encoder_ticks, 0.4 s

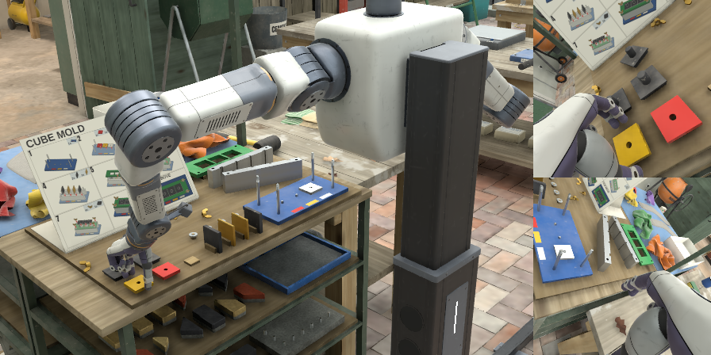R joints -14 48 26 121 76 -83 -31, 396 -377 204, 0 0 -100, 74 67 0, 96, tips 15 -11 123, 23 106 124, 6 106 125, -10 40 66, -21 39 59. L joints 39 92 -95 112 -10 -21 101, 350 466 40, 1 0 -100, -100 -3 -1, 60, tips 15 -9 125, 24 -84 126, 7 -85 125, -10 -40 66, -22 -39 59. Torso joints 817. Base. Camera -837 1092 861, 69 -59 -41, -67 -75 -4
1886,2594,2341,3420,2911,1106,1694,96,15,-11,123,23,106,124,6,106,125,-10,40,66,-21,39,59,2490,3097,965,3320,1931,1807,3196,60,15,-9,125,24,-84,126,7,-85,125,-10,-40,66,-22,-39,59,817,0,0,2048

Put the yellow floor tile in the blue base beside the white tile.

1886,2594,2341,3420,2911,1107,1694,96,15,-12,123,23,106,124,6,105,125,-10,40,66,-21,39,59,2486,3085,959,3309,1908,1804,3218,59,15,-11,125,24,-82,126,7,-82,125,-10,-40,66,-21,-40,59,817,0,0,2048
